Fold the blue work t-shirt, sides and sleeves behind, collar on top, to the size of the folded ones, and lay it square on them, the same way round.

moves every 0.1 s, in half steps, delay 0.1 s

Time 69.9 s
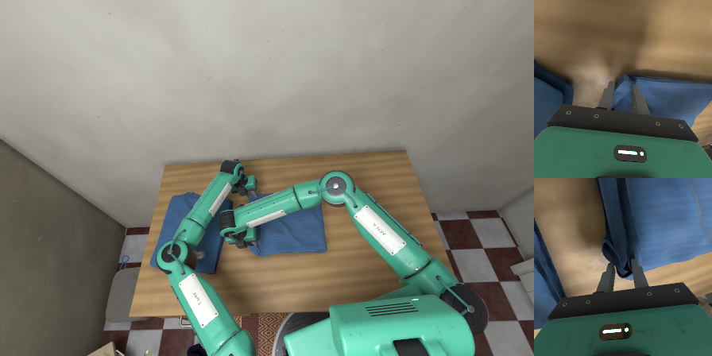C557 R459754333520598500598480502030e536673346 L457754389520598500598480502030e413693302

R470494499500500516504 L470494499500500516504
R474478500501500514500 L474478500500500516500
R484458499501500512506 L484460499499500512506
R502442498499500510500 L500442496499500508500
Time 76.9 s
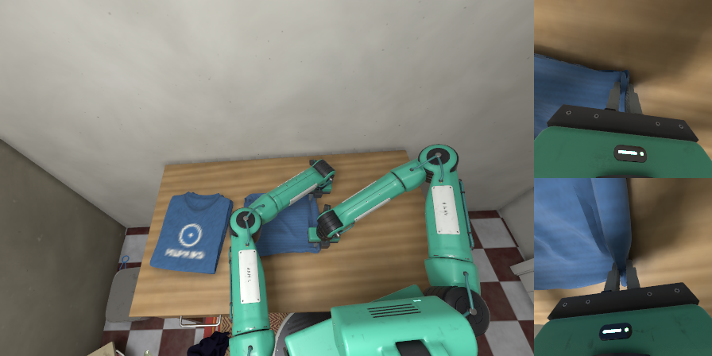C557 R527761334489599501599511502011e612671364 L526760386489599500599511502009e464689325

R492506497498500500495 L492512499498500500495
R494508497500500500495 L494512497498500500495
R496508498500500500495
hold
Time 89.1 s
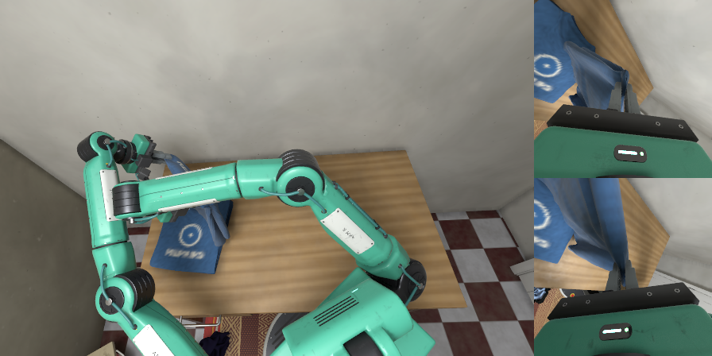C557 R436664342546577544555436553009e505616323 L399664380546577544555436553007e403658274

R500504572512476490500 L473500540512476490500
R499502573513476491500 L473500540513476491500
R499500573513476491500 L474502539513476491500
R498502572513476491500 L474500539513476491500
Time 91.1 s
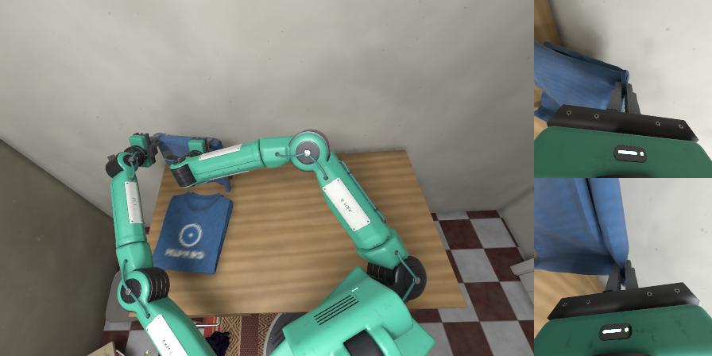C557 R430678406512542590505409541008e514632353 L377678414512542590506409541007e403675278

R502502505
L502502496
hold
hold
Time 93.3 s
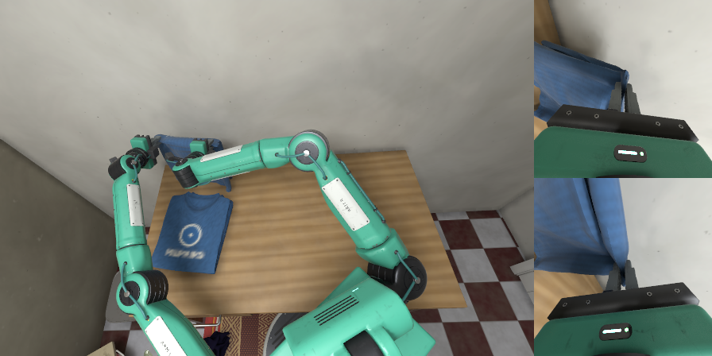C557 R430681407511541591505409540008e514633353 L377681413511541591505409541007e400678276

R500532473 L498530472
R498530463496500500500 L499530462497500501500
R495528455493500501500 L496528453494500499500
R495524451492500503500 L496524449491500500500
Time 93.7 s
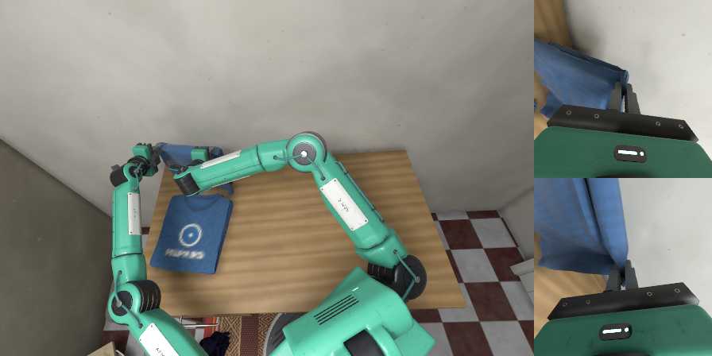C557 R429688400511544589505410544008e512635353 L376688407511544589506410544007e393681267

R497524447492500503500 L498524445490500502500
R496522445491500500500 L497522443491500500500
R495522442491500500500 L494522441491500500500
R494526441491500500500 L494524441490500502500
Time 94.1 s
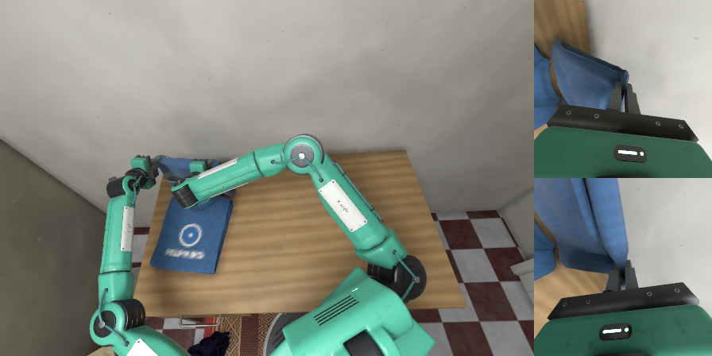C557 R428692390510550586506413549008e510635352 L375692396511549586506413549007e386681258

R495528442491502500500 L495528442490500502500
R495528442491502500500 L495528442491502500500
R496532440490500502500 L494534441491502500500
R495536442490500502500 L495536442491500500500
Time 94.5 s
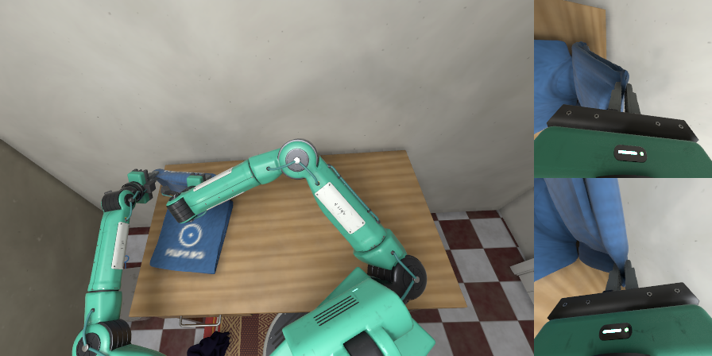C557 R426699376511556582507417556008e506637349 L373699382510556582507417556007e379682244

R496538445493500501500 L497536443490500502500
R496540445493500501500 L496538445490500502500
R496540445493500501500 L495540446493500501500
R496538449493500501500 L496540449496500500500
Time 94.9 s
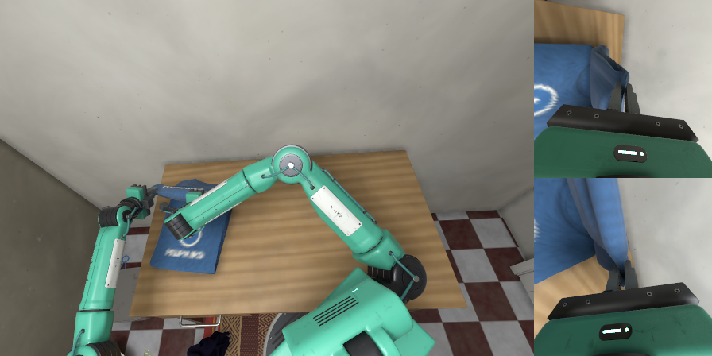C557 R424708363510561579507421561008e501641347 L372707369510561578508421561007e375684233

R498536454493500501500 L496536453496500500500
R499530462 L498528463496500500500
R501516480497500501500 L502516479496500500500
R503506495 L504506493
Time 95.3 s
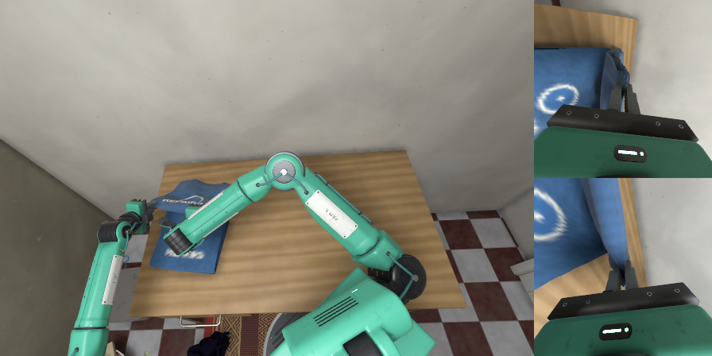C557 R423715354510564576508423563008e498644345 L370714360509564577508423563007e374686226

hold
hold
hold
hold
L502500501
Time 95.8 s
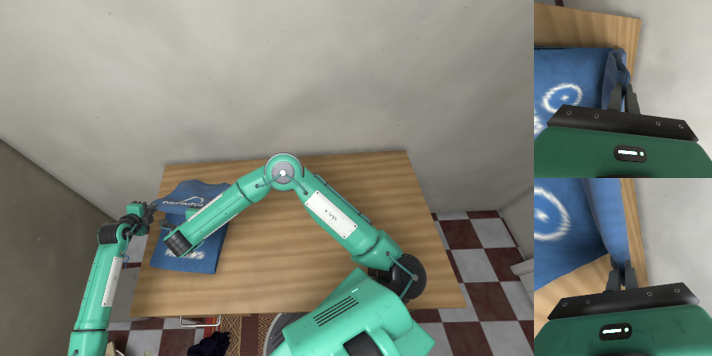C557 R423715354509564576508424564008e498644345 L371715360510564576508423564007e374686226

hold
R503500499
hold
hold
R502510487 L502510487
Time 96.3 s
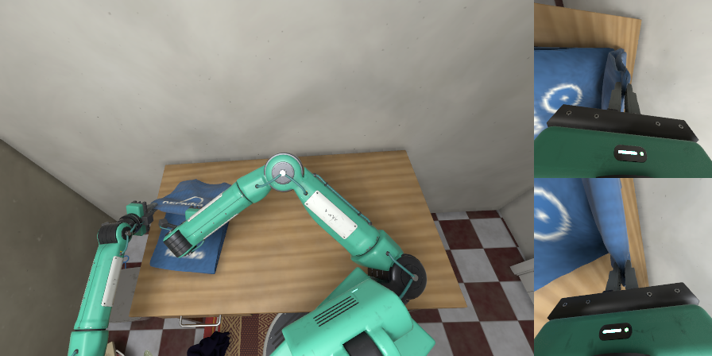C557 R423715354509564576508424564008e498644345 L370715360510564576508423564007e374686226

R501520476497500501500 L499520475497500501500
R499528466 L497528465
R497532461497500501500 L499532462497500501500
R497536456496500500500 L497536456496500500500
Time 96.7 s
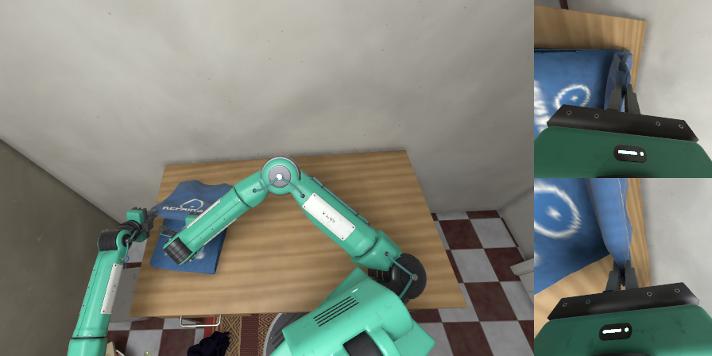C557 R422721347509566575508424565008e494647343 L370721353509565575508424565007e373688219

R497540452496500500500 L496538453496500500500e496504467
R498542450496500500500 L495542451496500500500
R496542449495500502500 L496540449495500502500
R496542449495500502500 L496542449495500502500
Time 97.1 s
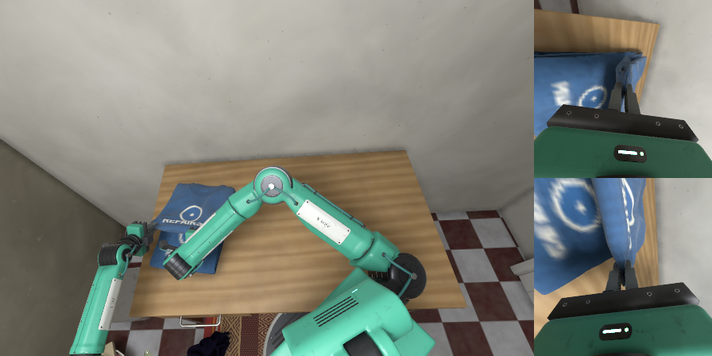C557 R421730336509568573509427568008e489653339 L368730342509568573509427567007e372690210

R496542449496500500500 L497542452496500500500
R497542452496500500500 L496542453496500500500
R497538456495500502500 L495538455496500500500
R498534459 L498534459496500500500
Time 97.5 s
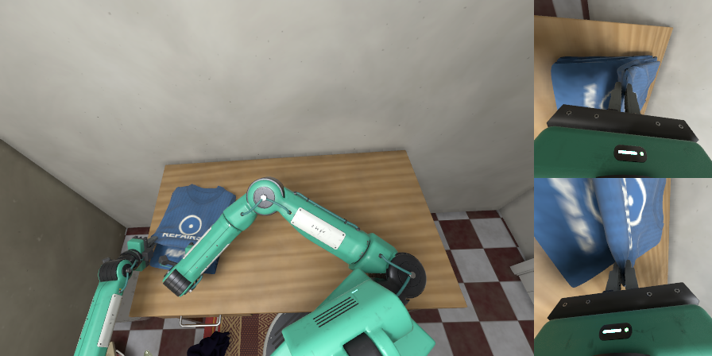C557 R419739325509570570509429570008e484659334 L367739332509570571509429569007e373693201

R500530464 L498530463
R500526469 L498526468
R500522473 L500522473
R500516478 L500514478
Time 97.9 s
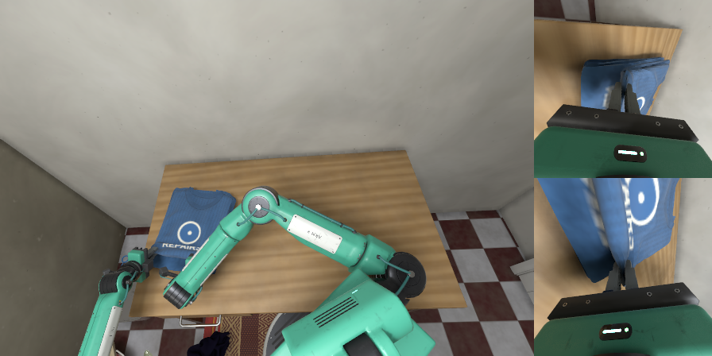C557 R419744318509571570509429570008e480664330 L366744325509571570509429570007e373694195

R501510485 L501510485
R502506492 L502506492
hold
hold
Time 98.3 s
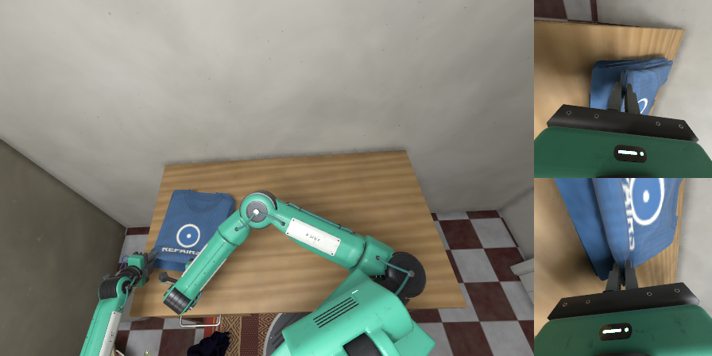C557 R418746316509571570509429570008e479665329 L366746323509571570509429570007e373695193

hold
hold
hold
R502500501
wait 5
R500504496497500501500 L500502496497500501500
R498506490496500500500 L498506490495500502500
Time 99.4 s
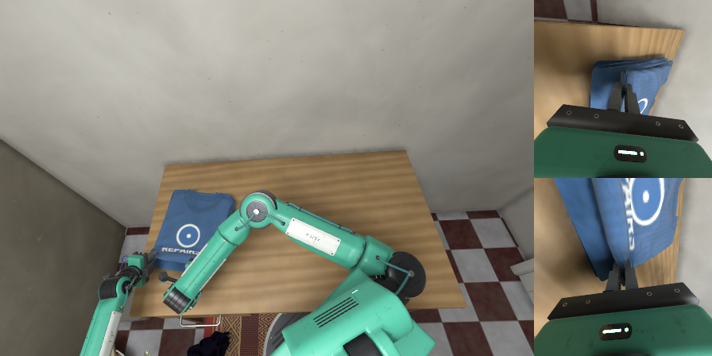C557 R418746316509571570509429570008e479665329 L366746323509571570509429570007e373695193

R497506487493500501500 L497508487493500501500
R496506489491500500500 L496506489493500501500
L498504495495498502500
hold
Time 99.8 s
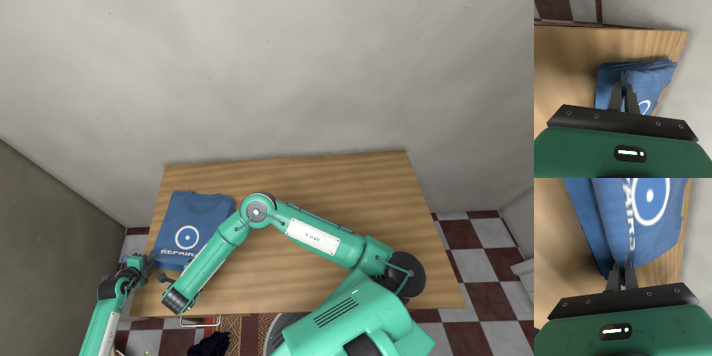C557 R417747314509574566509433574008e479666329 L365747320508574567509433573007e373694193

R503502499499498502500 L503500499498500499500
hold
hold
hold
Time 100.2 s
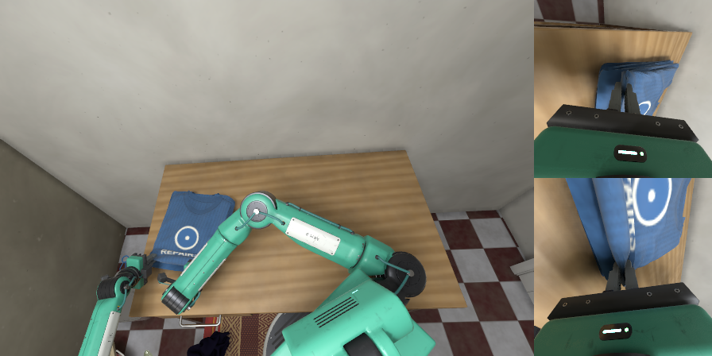C557 R417747314508574566509433574008e479666329 L365747320509574566509433574007e373694193

R503500499500500500510 L501500498499500502511
hold
hold
L504500500500500500500
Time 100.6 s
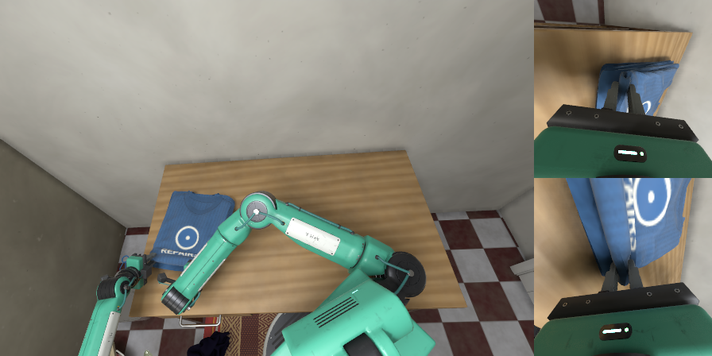C557 R417747314508574567509433574018e479666329 L364747320508574566509433574018e373694193

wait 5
L502500501
hold
hold
L503500499
hold
hold
hold
hold
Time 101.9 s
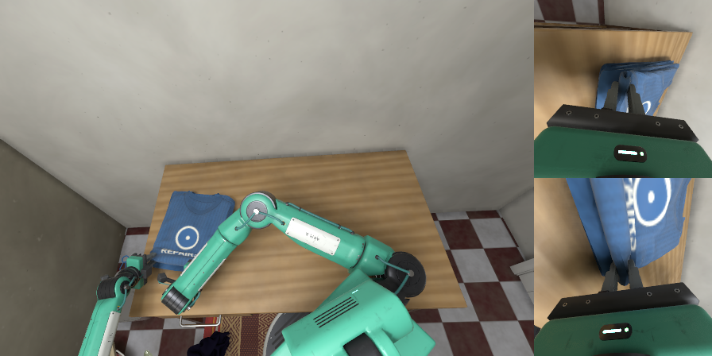C557 R417747314508574566509433574018e479666329 L364747320508574566509433574018e373694193

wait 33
R503502499500500500514 L503500499500500500514
R504500497
R503498495 L502498496
R501494489497500501500 L501494489497500501500
R500490482 L501488480
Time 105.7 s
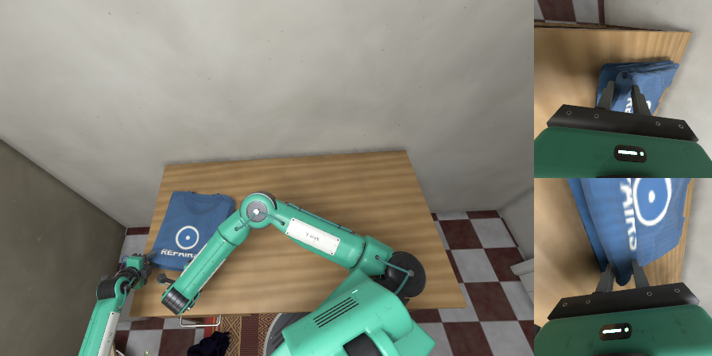C557 R417747314508574566509433574032e479666329 L364747320509574566509433574032e373694193

R500482473495500502500 L500482473495500502500
R498474468490500502508 L498476468490500502508
R498466468488502501500 L499466466488500501500
R501462471488502501500 L500460469488500501504
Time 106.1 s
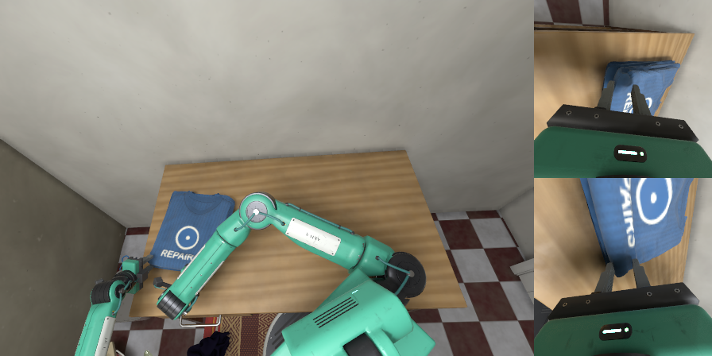C557 R416742307507578562509438578040e479663328 L364742313508578562510438578040e374690188

R504468479490502502500 L497468479490500502500
R508476488495506502504 L498480490493500501500
R510480494496508503500 L500484496495500502500
R514478494495510502503 L499482493495500502505
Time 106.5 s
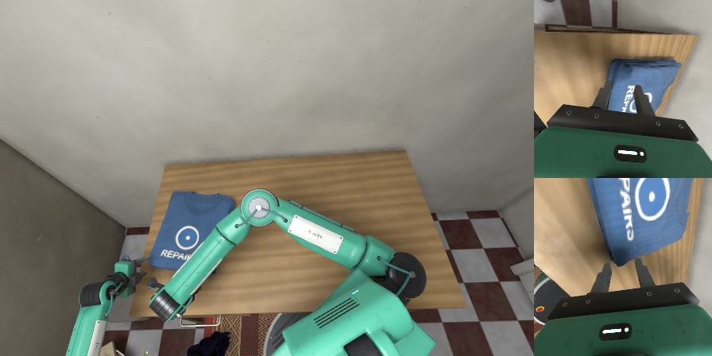C557 R417735303508582557513443581044e480660329 L363736309507582557510443582042e374688187

R519474494494510504500 L499478493493500501500
R522472495494510504503e513478513 L500476496493500501503e497482510
R530472497494512504500 L499474497493500501500
R535470497494514504504 L497474496493500501504
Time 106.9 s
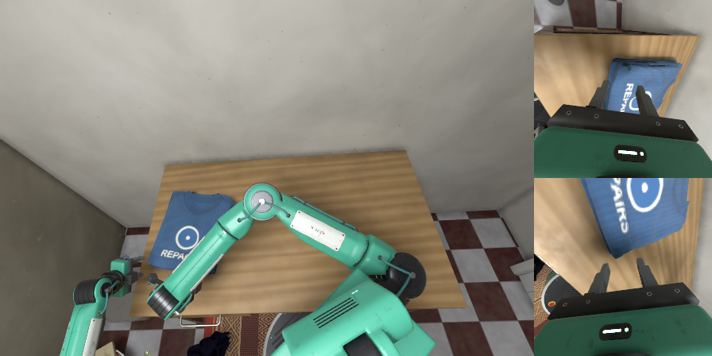C557 R420729302511585552521447582050e484656332 L362731308506585553511447584050e374685188

R540470500492514503500 L498472499493500501500
R548470502492514503504 L499470502490500502504
R557470506492514503500 L500468504490500502500
R563470509492514503504 L500468504490500502504
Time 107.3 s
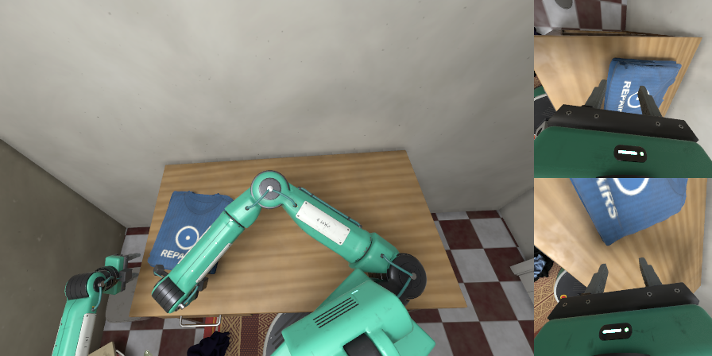C557 R430723302513588546531453582058e490651340 L361724308506588547511453587058e373682192

R570470512492516503500e549452536 L499466506490500502500
R576470513491516504504e559442534 L499466511490500502504
R582472514491516504500 L501466512492500503500
R589474519492516503503 L502468514493500501503
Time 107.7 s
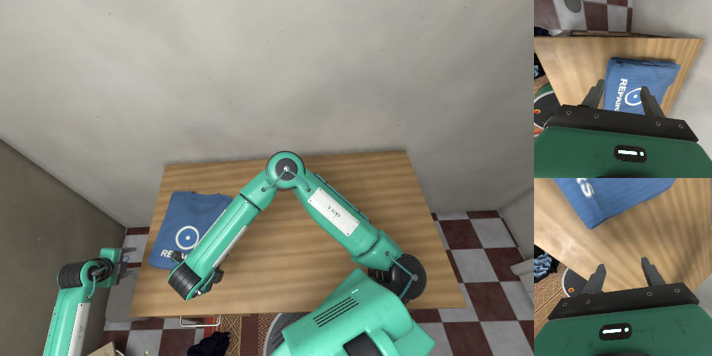C557 R443716304515591539541458581066e499643347 L360717310505591541511459590066e373679196

R593476524492514503500 L500468518491500500500
R595478525492514503503 L500468518490500502504
R597480526492514503500 L502468519492500503500
R597482526493514501503 L502470519493500501500
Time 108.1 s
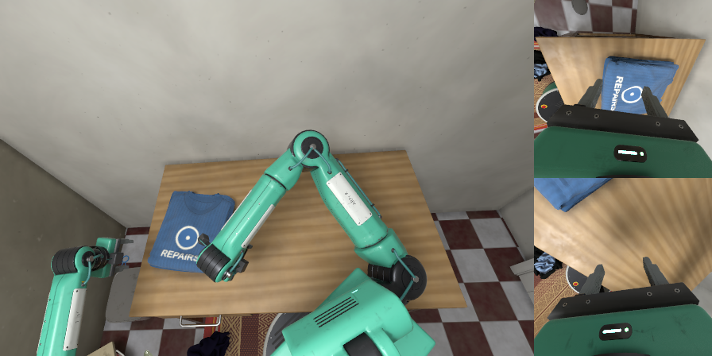C557 R463711309516594531551465579072e516639359 L360710313505594535512465593073e373675204

R596484527493512501500 L501474521493500501500
R591486527493512501503 L503474521493500501505
R590488527495512502500e594498536 L503476521495500502500
R583490526495510502500e593498528 L502480519495500502500
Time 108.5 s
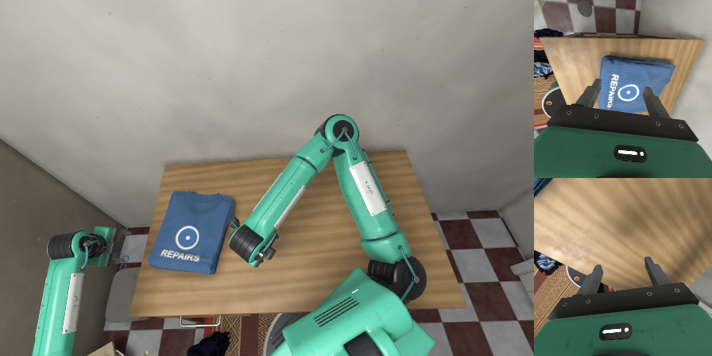C557 R483707315517596524559471575078e536638369 L360704318505595530512470595078e373671212

R576492522496508500500 L504482515495500502500
R564494520496506500500 L502484514495500502500
R537496512497504501500 L503492508
L502498501
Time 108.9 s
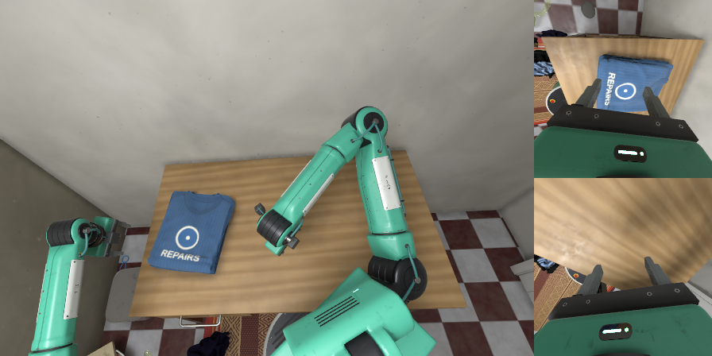C557 R501704321517597519565475572078e557639375 L360699322503597525512475596078e374667219

hold
hold
R503502499
hold
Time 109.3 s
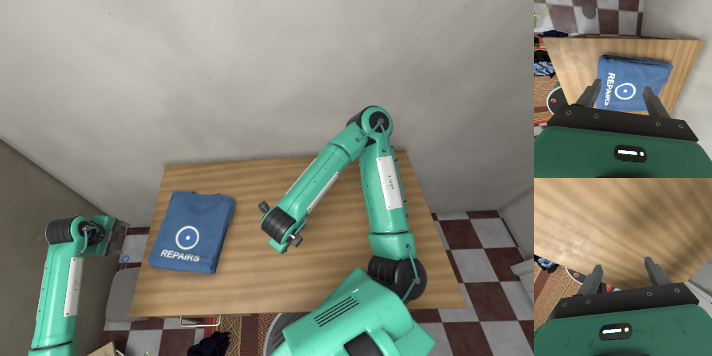C557 R501704321517597519565475572078e557638375 L360699322503597525512474596078e374667219

L503502499
R503504499 L503502499
hold
hold
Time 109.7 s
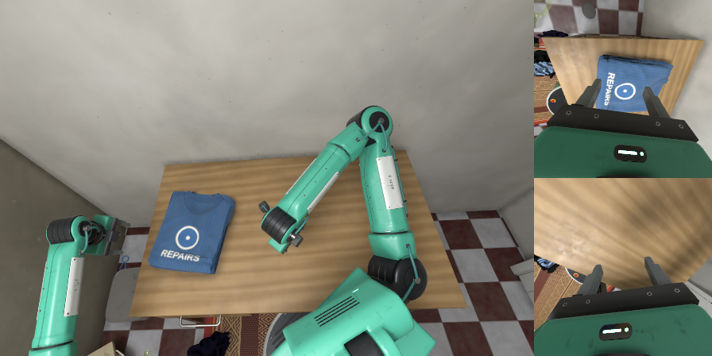C557 R501704321517597519565474572078e557639375 L360699322503597525512474596078e374667219

hold
hold
hold
hold
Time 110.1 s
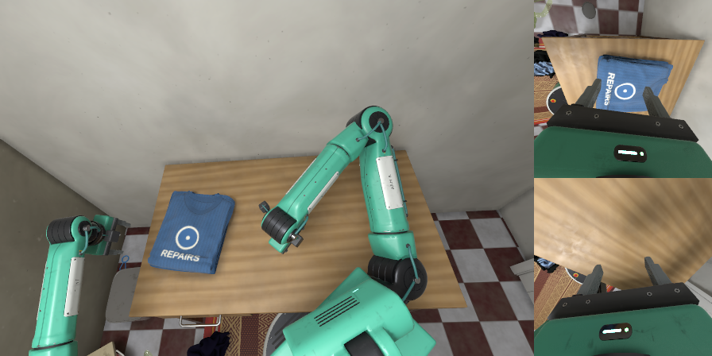C557 R501704321517597519565475572078e557639375 L360699322503597525512474596078e374667219

hold
hold
hold
hold
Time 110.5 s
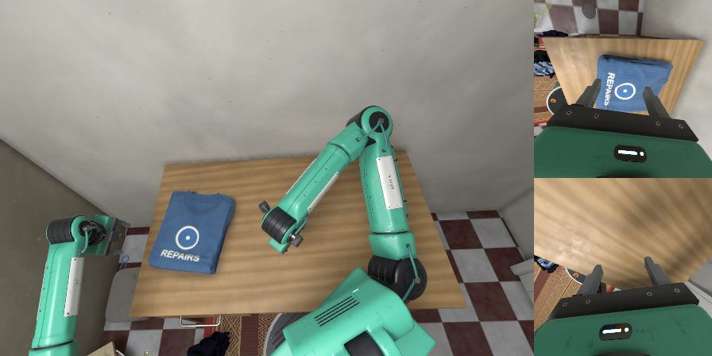C557 R501704321517597519565475572078e557639375 L360699322503597525512474596078e374667219

done
